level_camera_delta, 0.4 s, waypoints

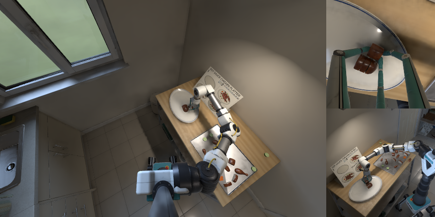R 289 1011 559, 0 100 0, 23 1 -97, 31, tips 0 -44 199, 10 5 200, -9 6 200. Base. Camera 1037, 0 87 49, 100 0 0

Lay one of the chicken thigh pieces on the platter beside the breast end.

R500501500500500500509t500487501i502501499m500500499 B500500500
